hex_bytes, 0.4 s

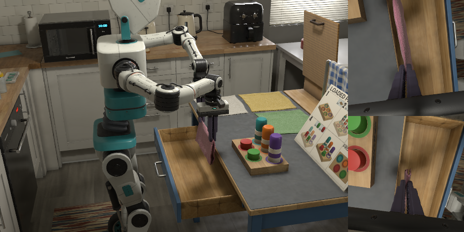R 142 839 1576, 0 100 0, -98 0 -18, 5. L 107 839 1769, 2 99 -14, -98 -1 -17, 5. Base. Camera 1776, -1 42 91, 100 3 0

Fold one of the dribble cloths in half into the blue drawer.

9E2807A1B800800800F41984805A5D8038447F2F47800800800
